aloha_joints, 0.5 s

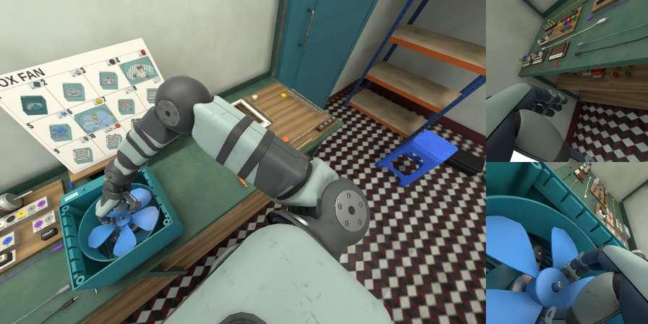R joints 116 -13 31 81 -11 -16 -47, 475 146 87, -8 4 -100, 25 97 2, 38, tips 11 12 104, 19 64 105, 7 61 106, -8 37 47. L joints 153 33 -104 127 -58 8 -34, 141 590 169, 0 0 -100, -63 -78 0, 81, tips 13 10 103, 18 -89 104, 3 -89 105, -11 -90 102. Torso joints 719. Base. Head -43 57. Camera 105 -44 639, 40 -37 -84, -68 -74 0
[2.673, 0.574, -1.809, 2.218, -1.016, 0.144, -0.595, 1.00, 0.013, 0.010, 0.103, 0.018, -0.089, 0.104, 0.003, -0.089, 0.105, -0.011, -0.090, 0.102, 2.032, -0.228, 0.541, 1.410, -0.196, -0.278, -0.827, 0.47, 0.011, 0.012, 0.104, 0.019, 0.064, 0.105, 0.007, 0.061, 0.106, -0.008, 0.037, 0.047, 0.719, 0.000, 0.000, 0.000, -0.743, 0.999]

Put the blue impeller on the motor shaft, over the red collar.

[2.674, 0.574, -1.809, 2.218, -1.017, 0.144, -0.596, 1.00, 0.013, 0.010, 0.103, 0.018, -0.089, 0.104, 0.003, -0.089, 0.105, -0.011, -0.090, 0.102, 2.044, -0.224, 0.545, 1.417, -0.196, -0.283, -0.823, 0.49, 0.011, 0.011, 0.104, 0.019, 0.065, 0.105, 0.007, 0.061, 0.106, -0.008, 0.037, 0.047, 0.719, 0.000, 0.000, 0.000, -0.743, 0.999]
